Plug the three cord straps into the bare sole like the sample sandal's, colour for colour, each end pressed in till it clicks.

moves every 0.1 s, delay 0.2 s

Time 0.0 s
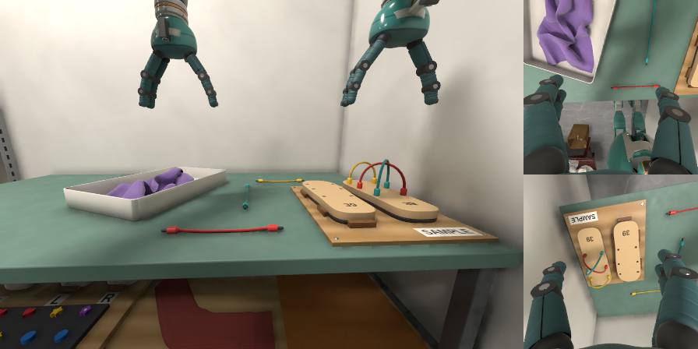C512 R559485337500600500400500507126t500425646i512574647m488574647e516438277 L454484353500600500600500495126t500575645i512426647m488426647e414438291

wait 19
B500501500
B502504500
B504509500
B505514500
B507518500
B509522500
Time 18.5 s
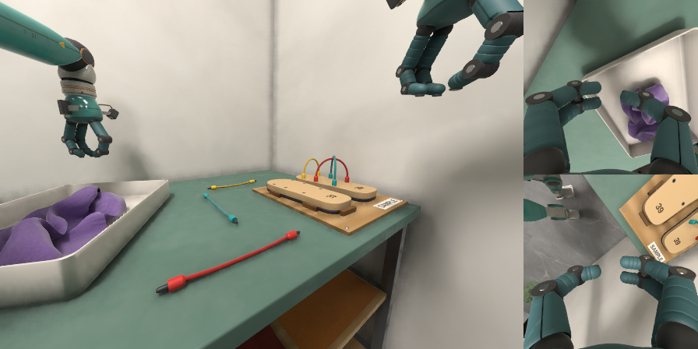C512 R558490311500600500507500600024t500479630i512520630m488520630e610432263 L389516364500600500596500473023t500521629i512480630m488480630e396460287

B500499435
B500500442
B500500450
L499500499 B500500458
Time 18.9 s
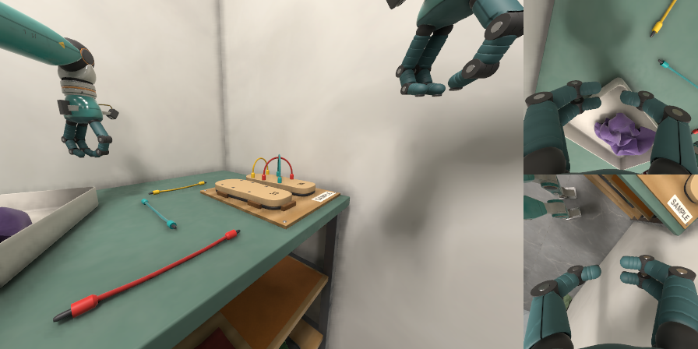C512 R558490311500600500507500600024t500479630i512520630m488520630e611432262 L389516364500600500596500473023t500521629i512480630m488480630e396460288

B500500467
B500500478
B500500489
hold
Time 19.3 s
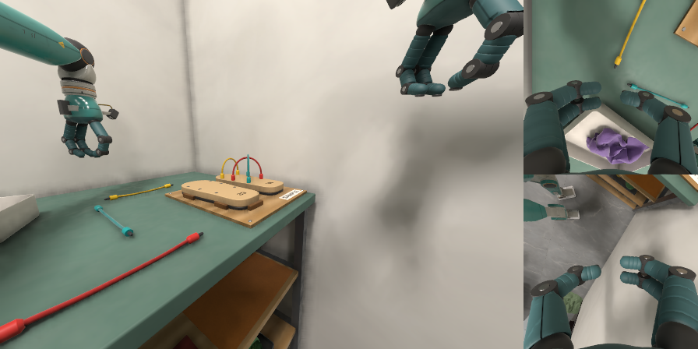C512 R558490311500600500507500600024t500479630i512520630m488520630e612432261 L389516364500600500596500473023t500521629i512480630m488480630e397460289

hold
hold
hold
L501521501
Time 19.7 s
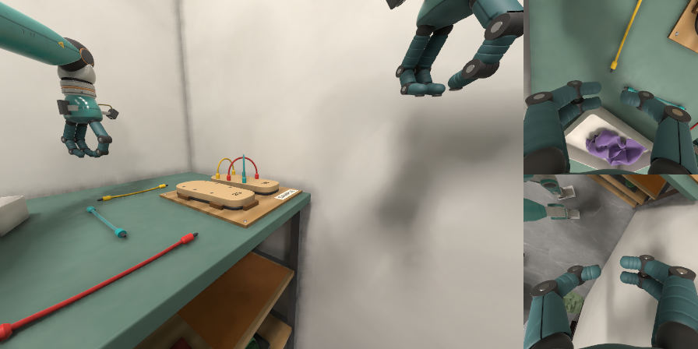C512 R558490311500600500507500600024t500479630i512520630m488520630e612432260 L389516364500600500596500473023t500521629i512480630m488480630e398460290

L502543501
L503553501500501500500
L503548502
L502537501
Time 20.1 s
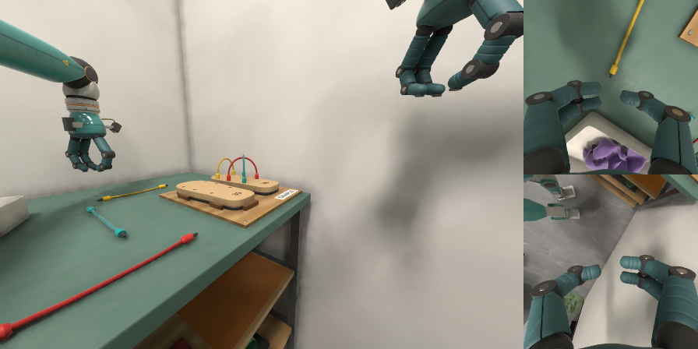C512 R558490311500600500507500600024t500479630i512520630m488520630e612432260 L389528364500600500596500472023t500521629i512480630m488480630e397464290

L501525500
L500519500
L500518500500500499500
L500513500
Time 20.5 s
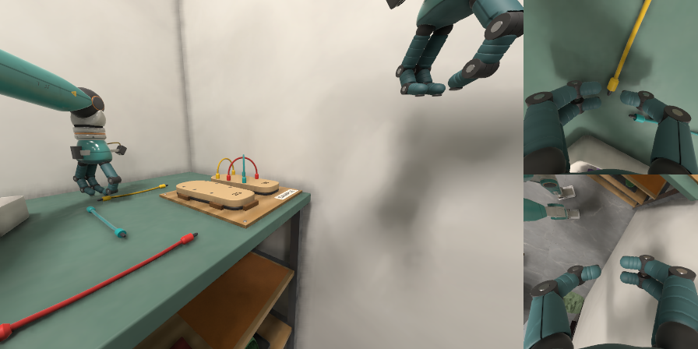C512 R558490311500600500507500600024t500479630i512520630m488520630e612432260 L390543365500600500596500472023t500521629i512480630m488480630e397472291

L500508500
hold
L500504500
hold
